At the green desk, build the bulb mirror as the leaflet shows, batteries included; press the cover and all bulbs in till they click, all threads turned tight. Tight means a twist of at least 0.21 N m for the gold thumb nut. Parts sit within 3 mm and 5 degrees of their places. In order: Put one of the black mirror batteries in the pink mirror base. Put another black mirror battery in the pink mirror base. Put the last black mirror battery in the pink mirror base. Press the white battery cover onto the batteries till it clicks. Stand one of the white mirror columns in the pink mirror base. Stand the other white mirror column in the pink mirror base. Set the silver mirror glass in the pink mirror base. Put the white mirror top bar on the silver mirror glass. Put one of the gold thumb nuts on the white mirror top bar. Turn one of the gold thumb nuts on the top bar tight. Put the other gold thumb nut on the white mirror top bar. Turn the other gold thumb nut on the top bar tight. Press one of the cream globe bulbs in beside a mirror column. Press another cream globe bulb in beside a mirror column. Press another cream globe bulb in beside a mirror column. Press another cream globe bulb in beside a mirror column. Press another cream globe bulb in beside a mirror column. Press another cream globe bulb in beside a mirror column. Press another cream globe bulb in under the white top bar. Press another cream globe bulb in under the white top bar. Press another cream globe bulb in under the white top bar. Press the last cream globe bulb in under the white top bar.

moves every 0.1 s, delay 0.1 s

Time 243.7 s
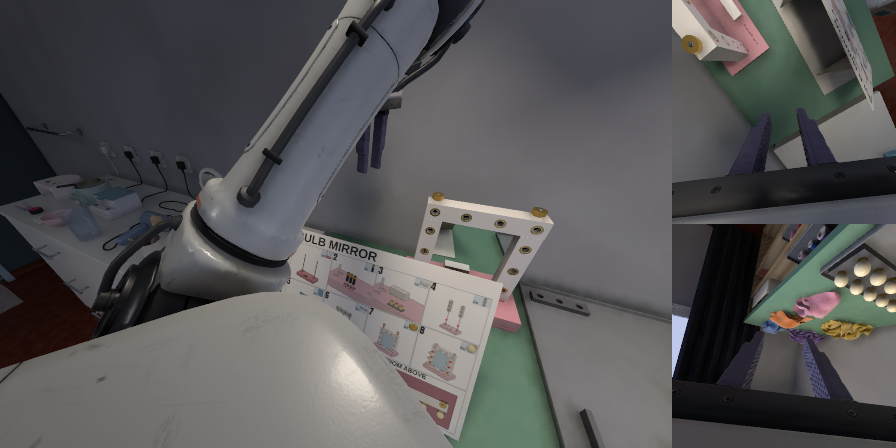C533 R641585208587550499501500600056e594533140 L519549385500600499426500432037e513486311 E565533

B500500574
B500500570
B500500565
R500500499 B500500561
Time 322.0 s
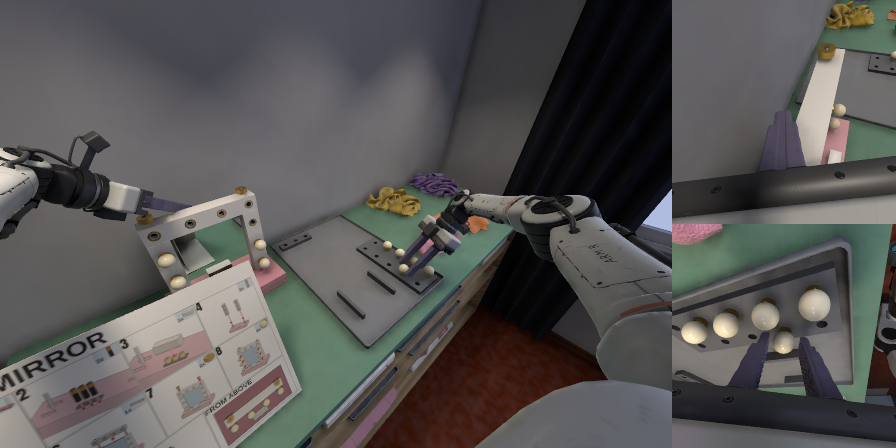C533 R553634387444582488521500402042e586551325 L407572376529561574593500463000e433526266 E470533

R499502500
hold
R501500500500501500460
R501500500500501500460
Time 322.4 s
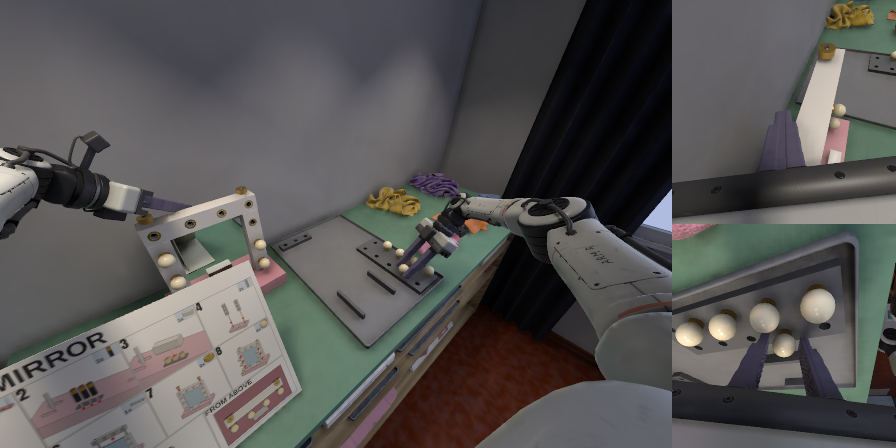C533 R552634387444582488521500402042e587551325 L407572376529561574593500463000e433526266 E470533

R500500500500500500460
R500500500500500500465
hold
hold
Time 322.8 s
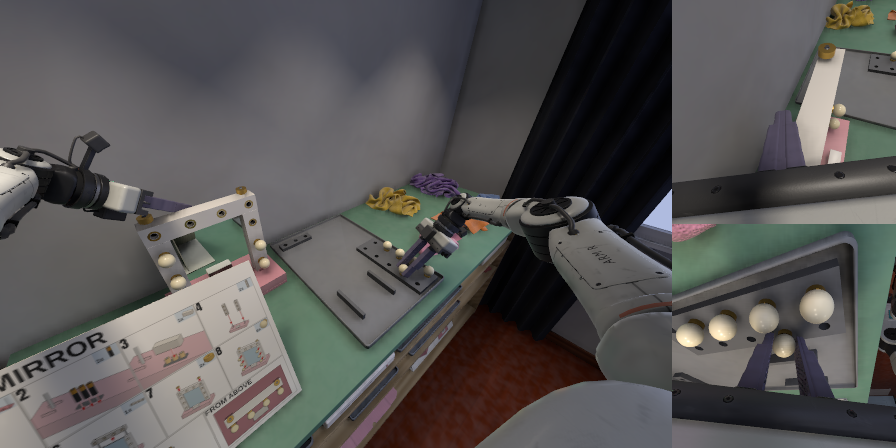C533 R553634387444582488520500402030e587551325 L407572376529561574593500463000e433526266 E470533

hold
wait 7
R499489499501499500500
R495478499502499501500
R483475500506498506500
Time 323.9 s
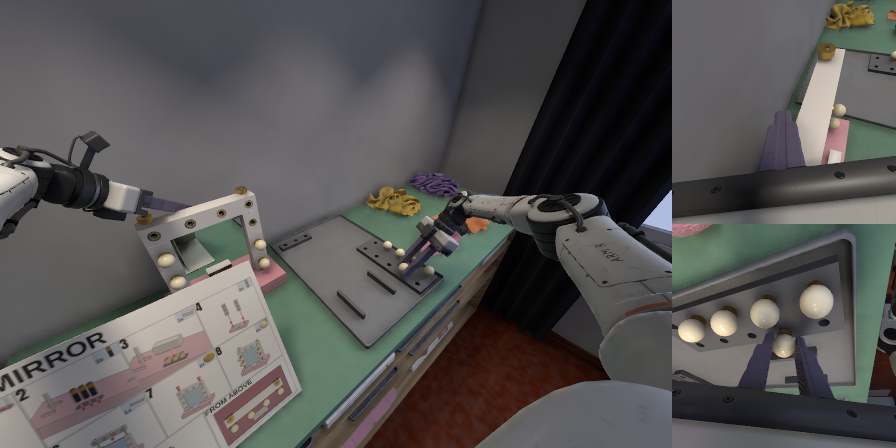C533 R551628387443581490521503402030e591547324 L407572376529561574593500463000e433526266 E470533

R471479499510497510500
R463480499512497512500
R460480499513497512500
R459480500514498512500
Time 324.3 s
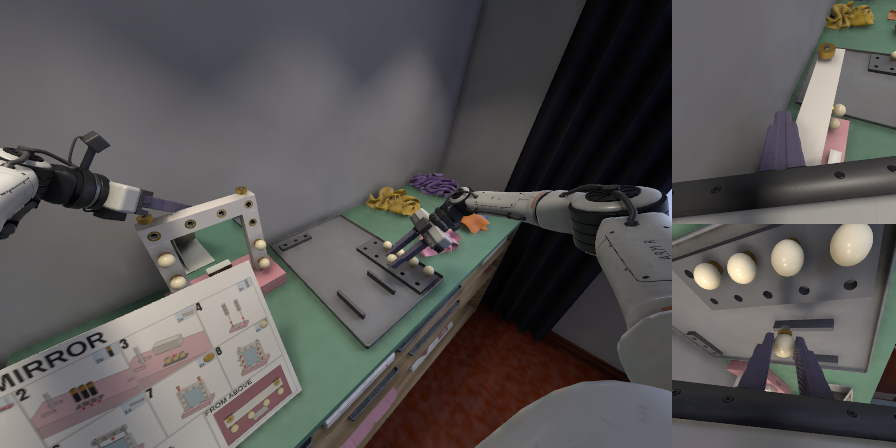C533 R535620386430572501524525406030e600544319 L407572376529561574593500463000e433526266 E470533

R459480501515500512500
R458481500515500511500
R458481500515499511500
R457481500515499511500
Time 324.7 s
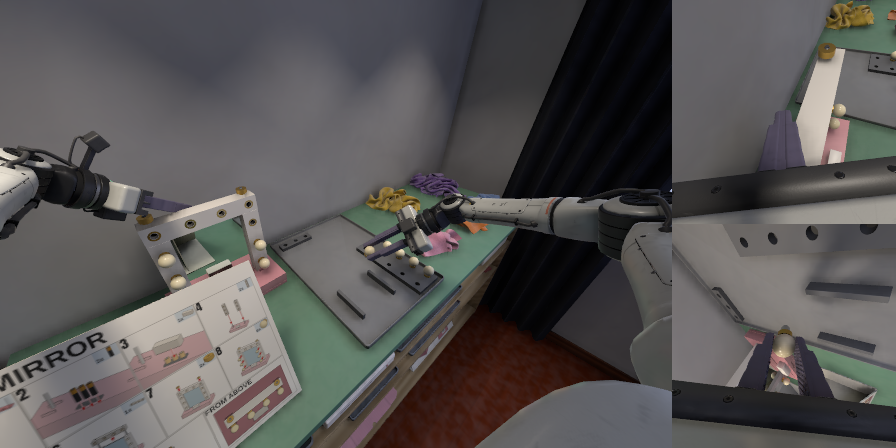C533 R516611386419557515518549415030e604544315 L407572376529561574593500463000e433526266 E470533

R457482500515500511500
R457483500515499510500
R457484499515498510500
R456484498515498510500
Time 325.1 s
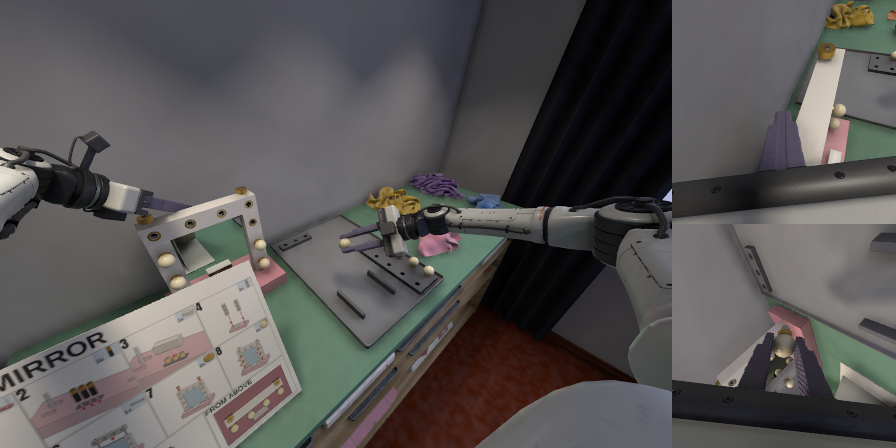C533 R499605386412542523512566426030e603548316 L407572376529561574593500463000e433526266 E470533

R456485498515498510500
R456485497515497511500
R456485496515497511500
R457485496515497511500e479530505
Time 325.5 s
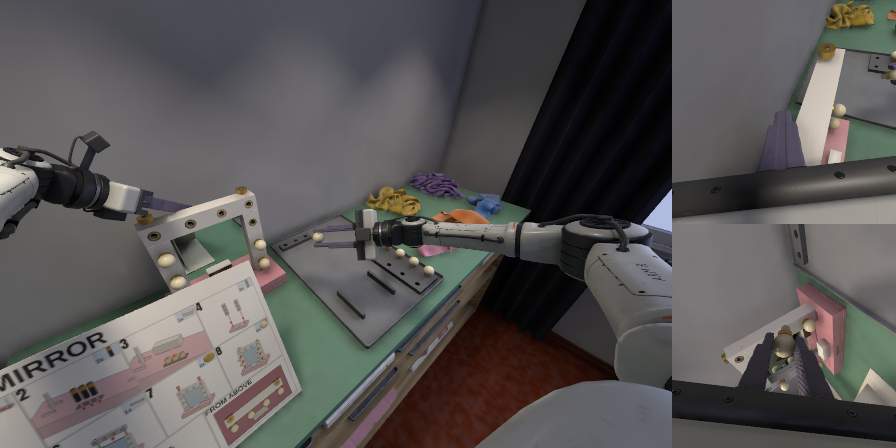C533 R480598384406522527503582443030e596559319 L407572376529561574593500463000e433526266 E470533

R457486496515497511500
R458486495514497512500
R458487494514498512500
R459487494514499512500
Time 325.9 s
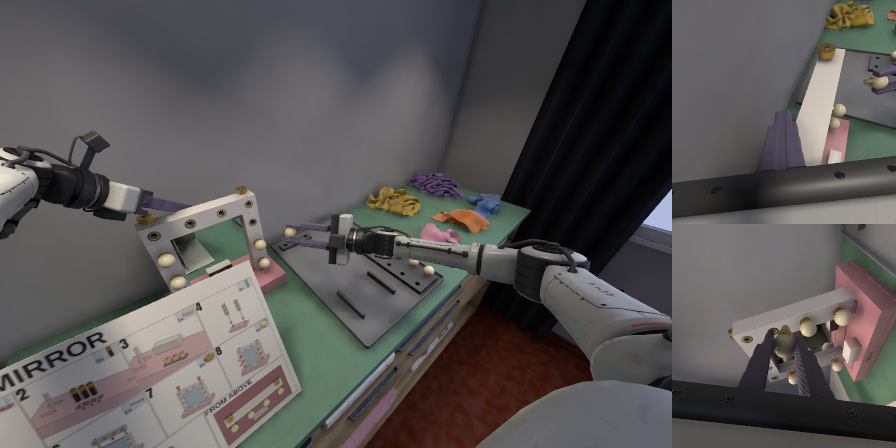C533 R459591381403497524488592464030e584574320 L407572376529561574593500463000e433526266 E470533

R461487494513499512500
R470490494510500510500
R479493496506501507500
R490496498503501504500
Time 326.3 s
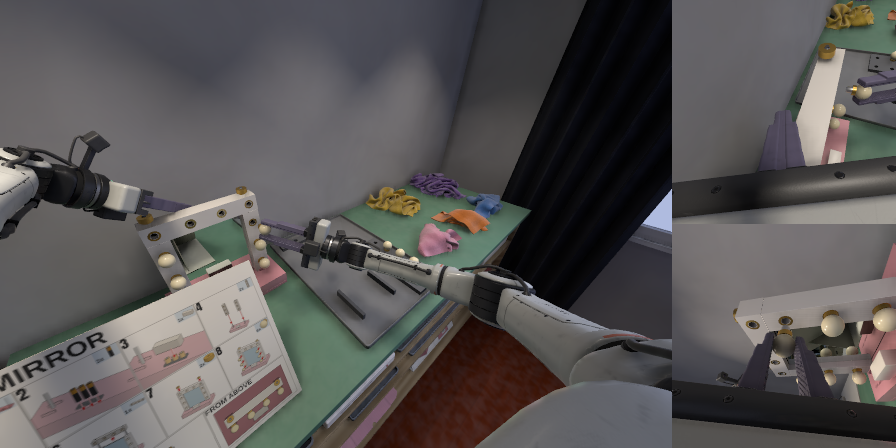C533 R447587379405481523475594476030e570585318 L407572376529561574593500463000e433526266 E470533

R497499499
hold
hold
R495500504500499500500
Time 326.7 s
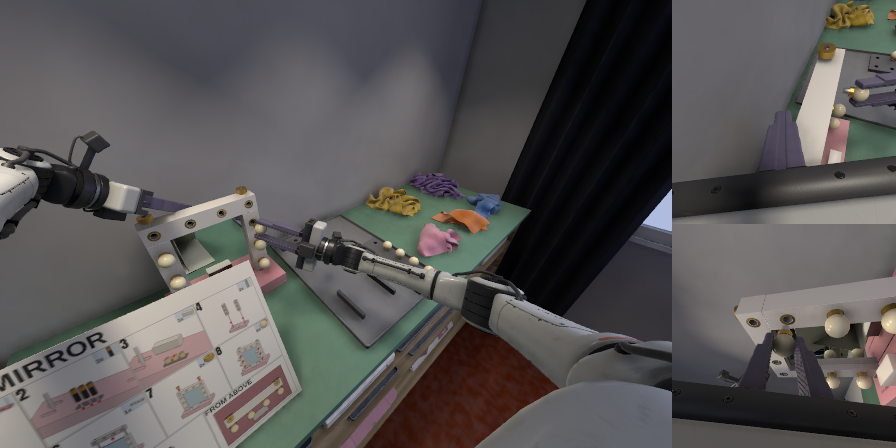C533 R447588379405480523475594476030e569586317 L407572376529561574593500463000e433526266 E470533

R490500509500498499500
R489501510
R492500509
R496500505
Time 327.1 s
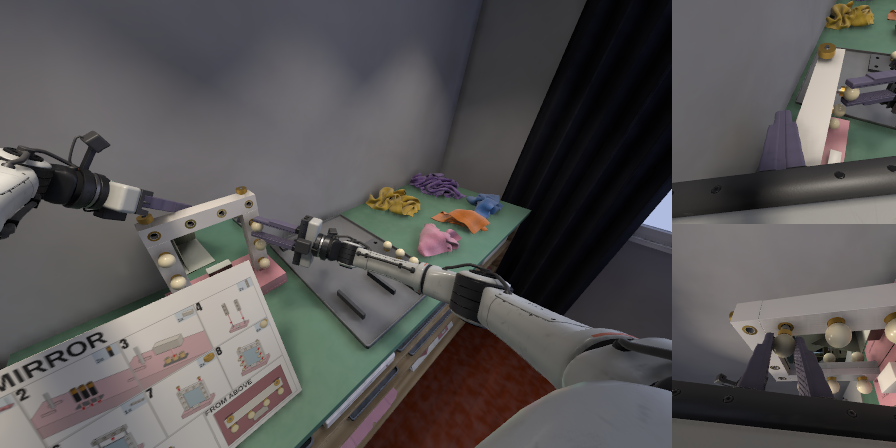C533 R443588383404481521476594476030e562584320 L407572376529561574593500463000e433526266 E470533

hold
hold
hold
R497500503
R494500506
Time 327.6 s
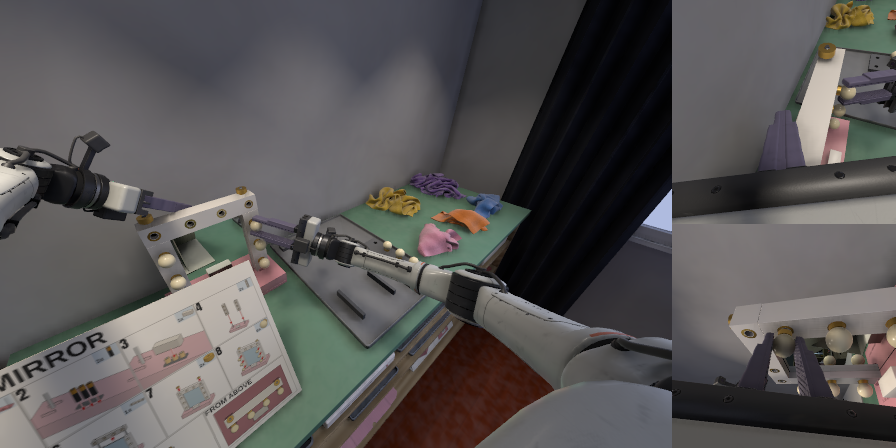C533 R442588384404481521476594476030e561583320 L407572376529561574593500463000e433526266 E470533

R493500507
R491500509
hold
R493499507
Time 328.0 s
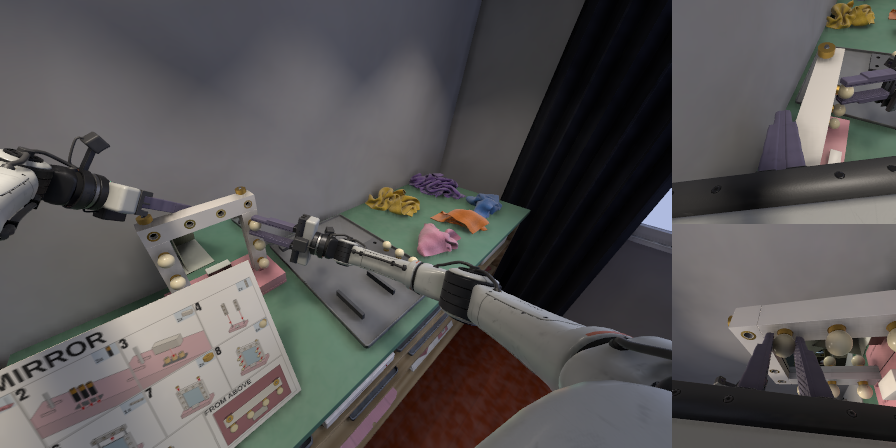C533 R441588385404480520476594476030e558583321 L407572376529561574593501463000e432526266 E470533

hold
hold
R495499504
R497499501
R499499499
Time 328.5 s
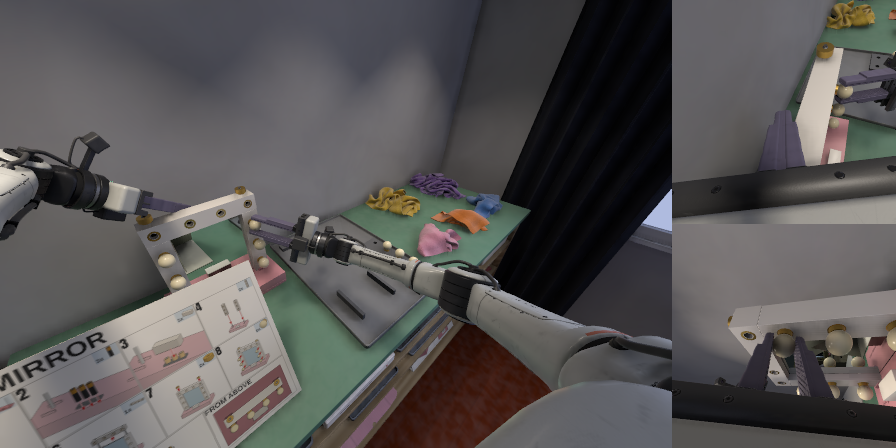C533 R442588385404481521476594476030e559583320 L407572376529561574593500463000e433526266 E470533

R500499497
R500499497
hold
R500499497
hold
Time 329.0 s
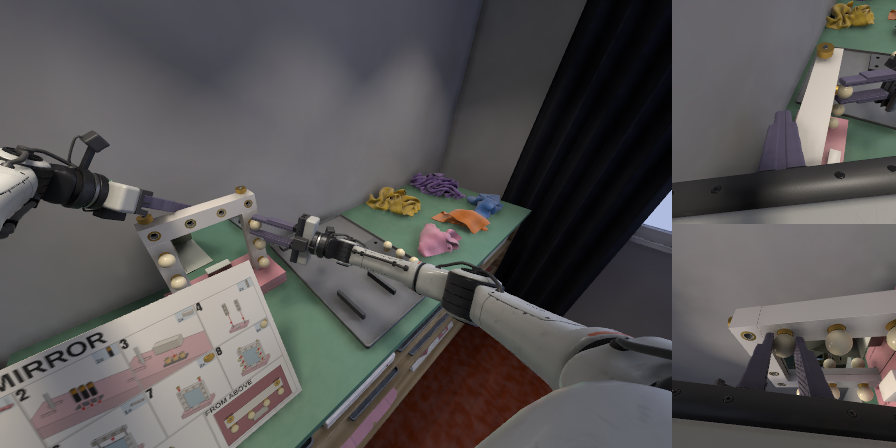C533 R442588384404481522476594476030e560583320 L407572376529561573593500463000e433526266 E470533

R500499497500499500512
hold
hold
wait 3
R503501499500500500500
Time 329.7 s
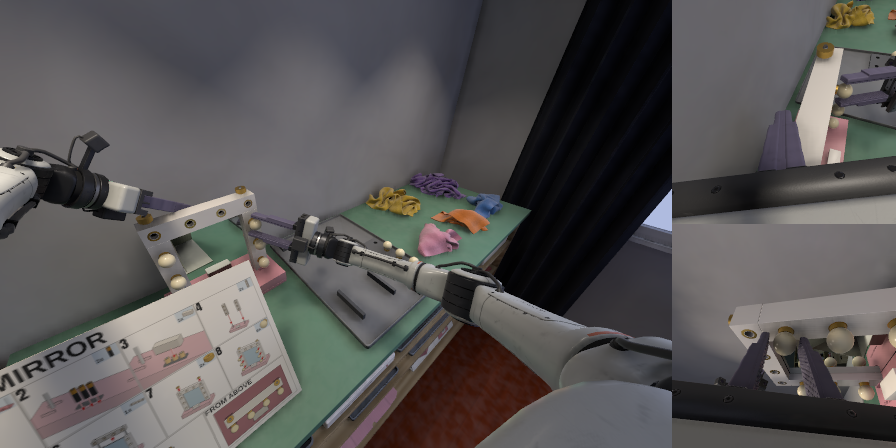C533 R442587384404481521476594476042e560583320 L407572376529561574593500463000e433526266 E470533

R513503498
R525506496499501500500
R534509500494504501500
R536510505490507502500
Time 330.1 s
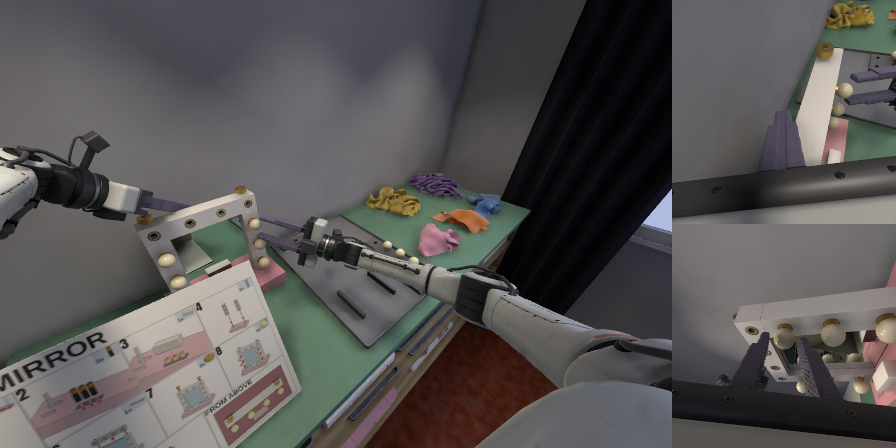C533 R453591384405482526474592472042e570585317 L407572376529561574593500463000e433526266 E470533

R535511509487508502500
R534511511485509502500
R534511512485510502500
R534512512485510502500
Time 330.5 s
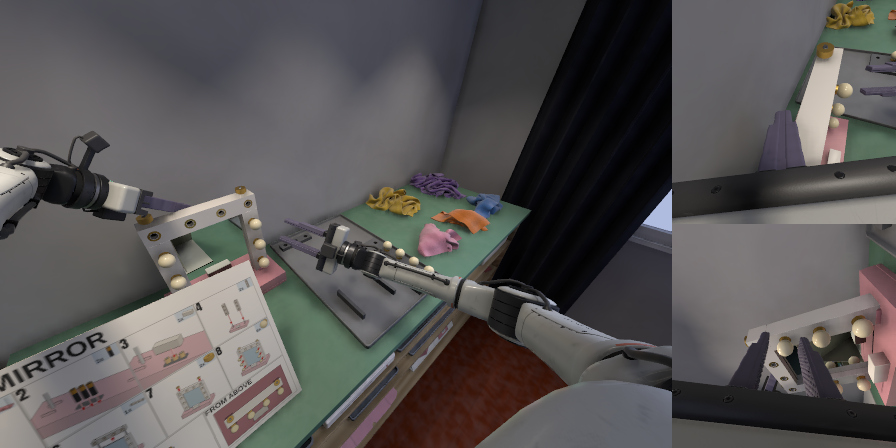C533 R466595388410486541468585458042e582588311 L407572376529561574593500463000e433526266 E470533

R534512512485510502500
R533512512485511502500
R534512512484511502500
R534513511484510503500
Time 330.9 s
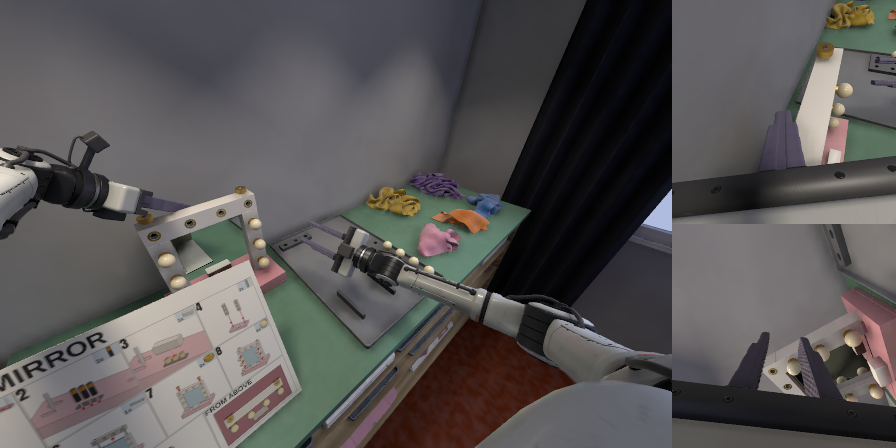C533 R481600393418496557458572445042e591590304 L407572376529561574593500463000e433526266 E470533

R534513511485510503500
R534513511485510502500
R534513511485510502500
R534513511485511502500
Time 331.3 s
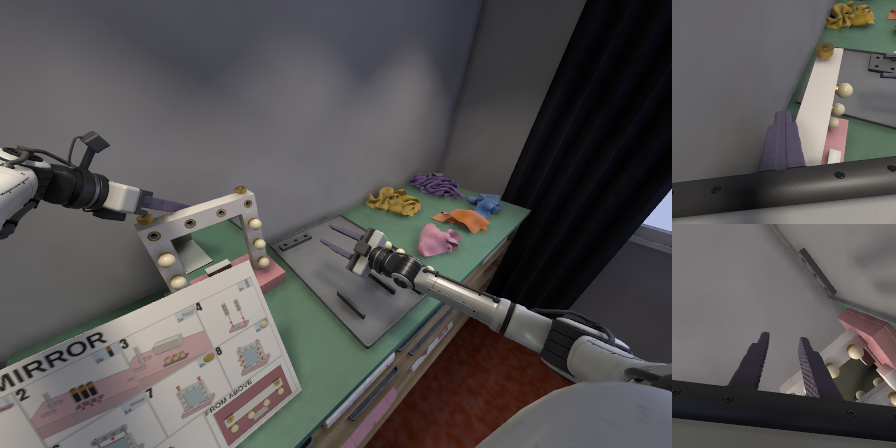C533 R498607399429509569446555437042e597592298 L407572376529561574593500463000e433526266 E470533

R534513510485511502500
R534513510485510502500e505506488
R534514510485510502500e504504490
R534514509485510502500
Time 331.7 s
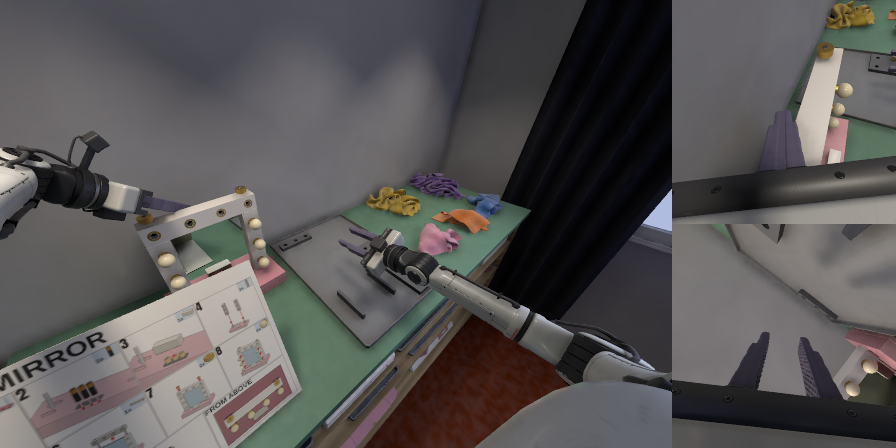C533 R511612402438523575436540435042e600593293 L407572376529561574593500463000e433526266 E470533

R535513509485511502500
R535514509484511501500
R534514509484510502500
R534513509485510502500
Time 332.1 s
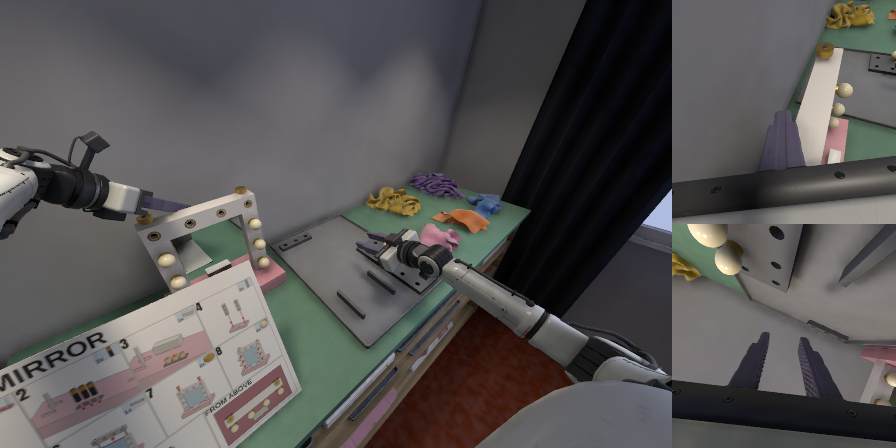C533 R526618406449539577425523438042e602592292 L407572376529561574593500463000e433526266 E470533

R534513509485511502500
R535513508484511502500
R534513508484510501500
R533513507485510501500
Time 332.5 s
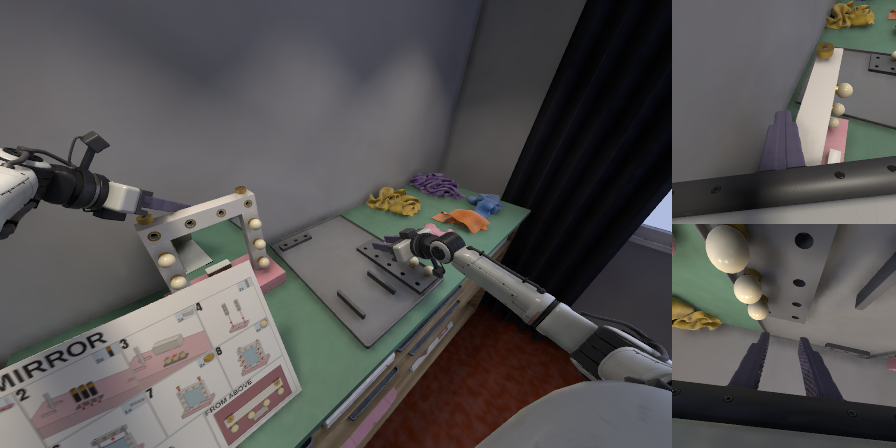C533 R541623410460556573415508447042e604588295 L407572376529561574593500463000e433526266 E470533

R527511505488508501500
R519508504492506501500
R510503503496503500500
R503501500
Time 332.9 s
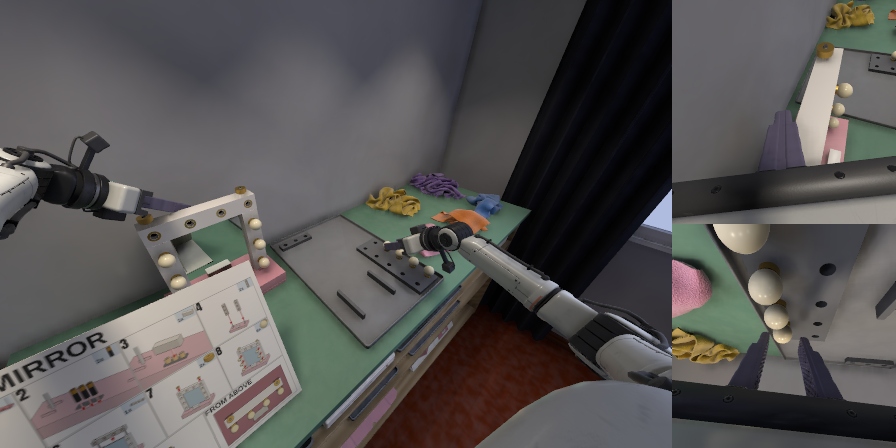C533 R549627412465565568411500454042e604585298 L407572376529561574593500463000e433526266 E470533

hold
hold
R497505506
R494510511
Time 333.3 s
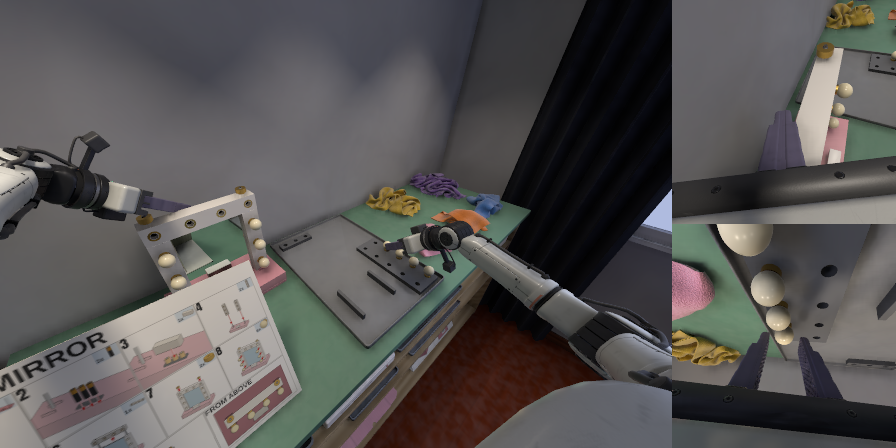C533 R549628413465565568411500455042e603586298 L407572376529561574593500463000e433526266 E470533

R493512513
R494511512
R494510511
R495509509
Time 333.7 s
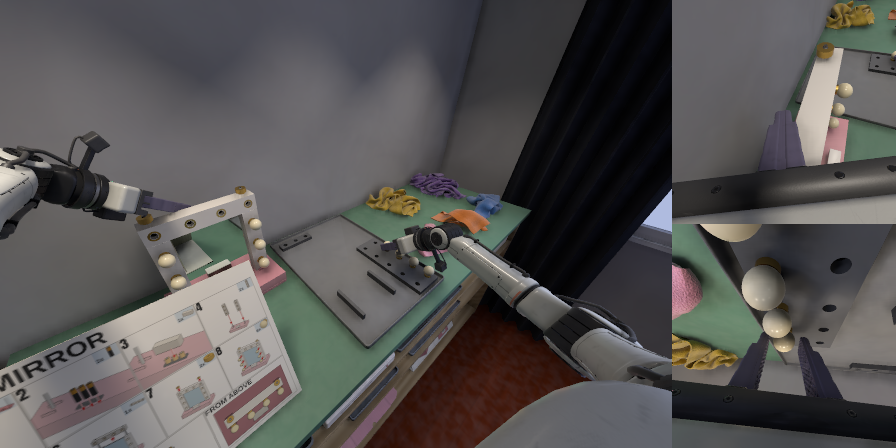C533 R546633418465565568411500454042e596588302 L407572376529561574593500463000e433526266 E470533

R497506505
R500502502
hold
R500500500500500500460
R500500500500500500460
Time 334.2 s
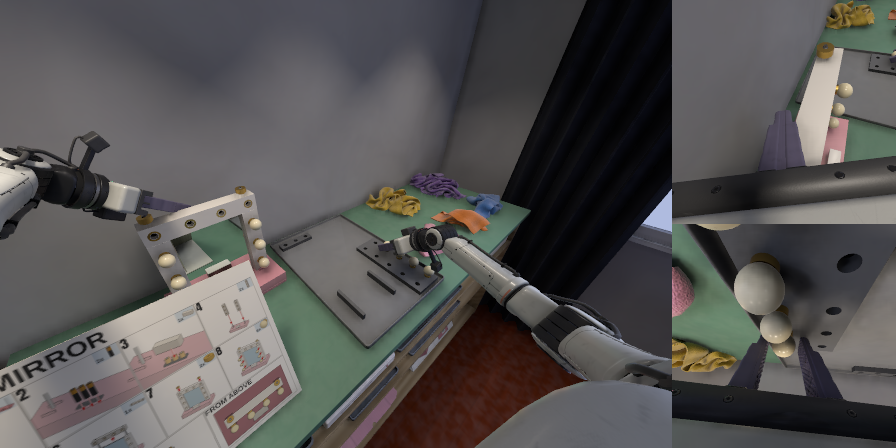C533 R545634420465565568411500454042e595589303 L407572376529561574593500463000e433526266 E470533

R500500500500500500460
hold
R500500500500500501469
hold
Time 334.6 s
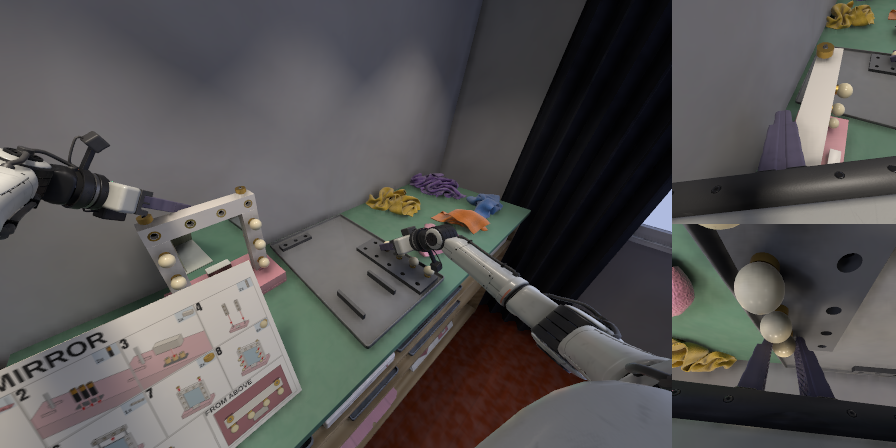C533 R545634420465564568411500454030e595589303 L407572376529561574593500463000e433526266 E470533

hold
hold
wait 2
R499489499501500499500
R497477497502498499500
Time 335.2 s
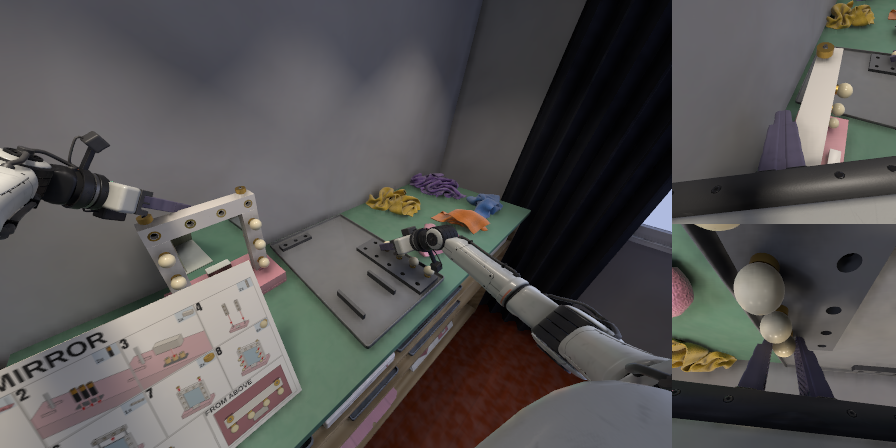C533 R545632419465564569411500454030e595588303 L407572376529561574593500463000e433526266 E470533

R487474491505494497500
R477477486508490496500
R472478483511488495500
R472476482512487494500
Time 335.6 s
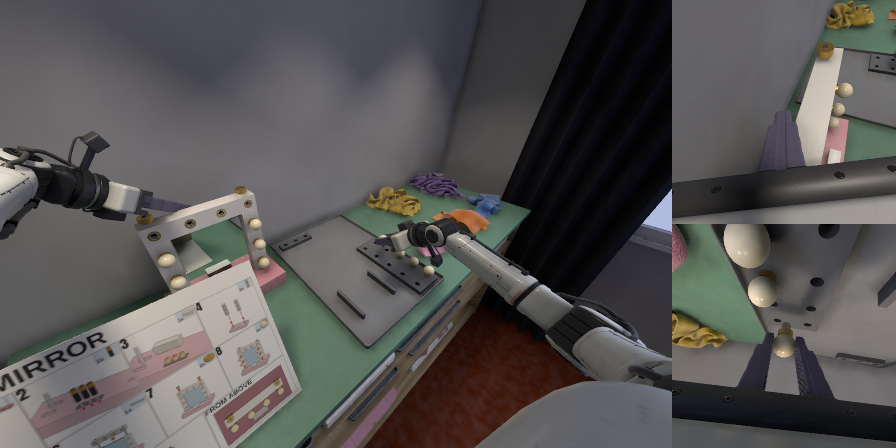C533 R537622414460558571418511444030e600587300 L407572376529561574593500463000e433526266 E470533

R471476482512487494500
R471476482512487493500
R471476482512487493500
R471476482511487493500
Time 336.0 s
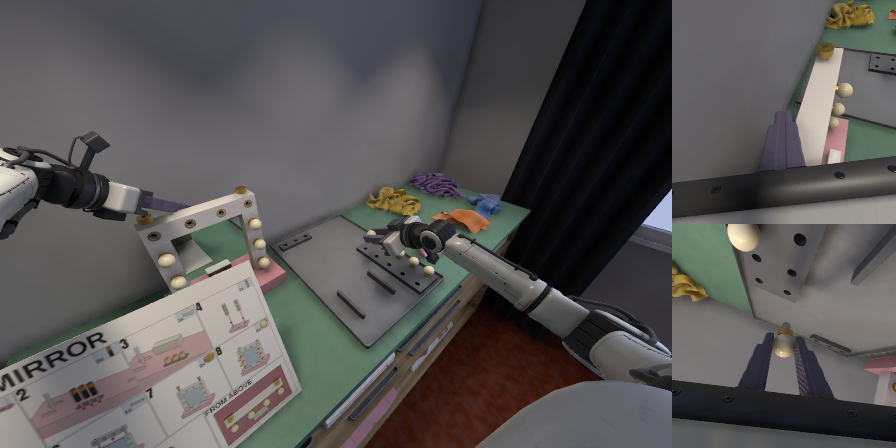C533 R522610405451549572434533433030e603585299 L407572376529561574593500463000e433526266 E470533

R471477482511487493500
R471477482512488493500
R471476482512488492500
R470477481512488492500
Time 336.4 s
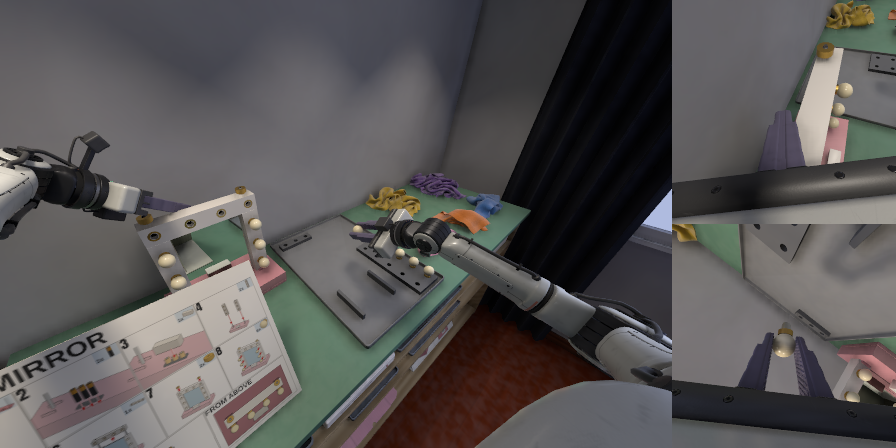C533 R511601398444543571449550430030e604583300 L407572376529561574593500463000e433526266 E470533

R470477482511488492500
R470478482511488492500
R471479482511487492500
R470480481511487492500
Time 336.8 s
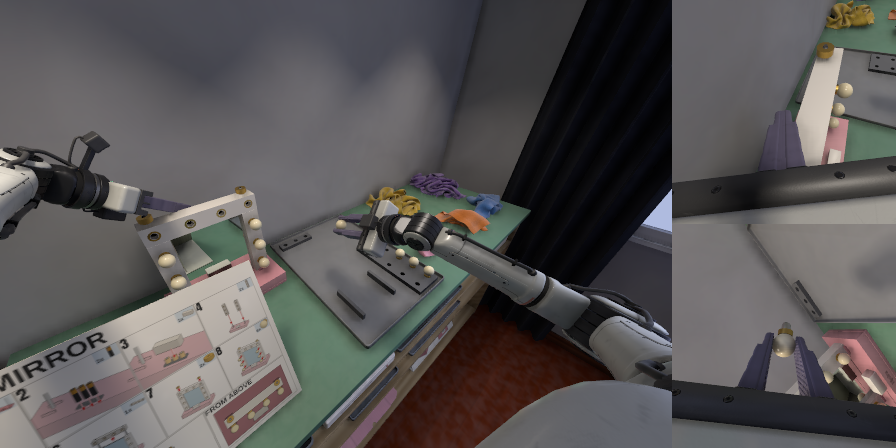C533 R498591390437538567469567432030e602581303 L407572376529561574593500463000e433526266 E470533

R470481481511487492500
R469481482511488492500
R469482482511488492500
R469483481510487492500
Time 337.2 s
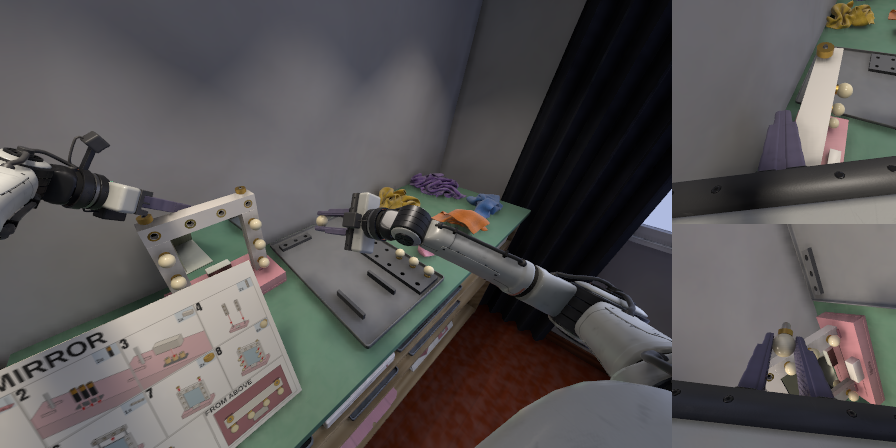C533 R485583382429536561490581441030e598579309 L407572376529561574593500463000e433526266 E470533

R468485482510487492500
R468486482510487492500e481499514
R467487481510487492500
R468488482510487492500
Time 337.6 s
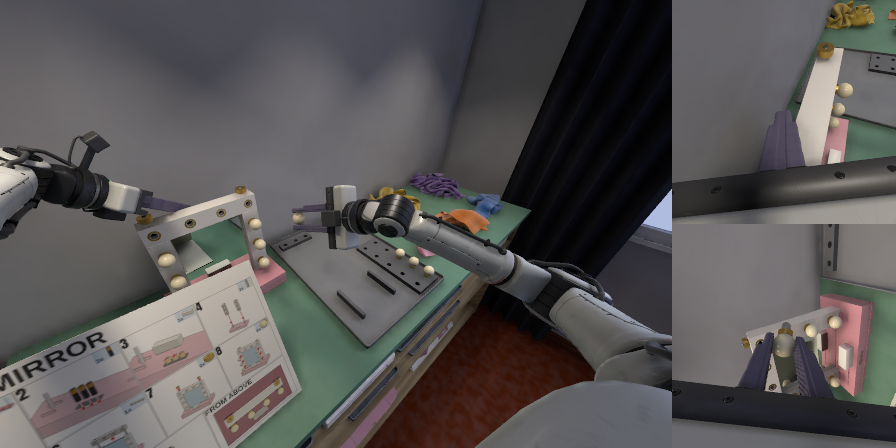C533 R471577373423537552511588455030e590577315 L407572376529561574593500463000e433526266 E470533

R467489483510486492500
R467491482510486492500
R467492481510486493500
R466494482509487493500
